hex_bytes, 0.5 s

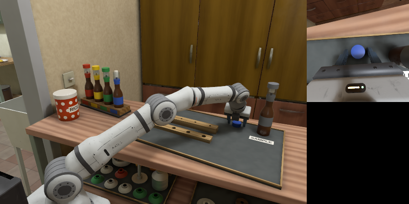R 416 507 954, 24 87 43, 87 1 -50, 62. Base. Camera 1662, 0 38 93, 100 1 0

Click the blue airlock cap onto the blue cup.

8068027FF800800800B45800800800
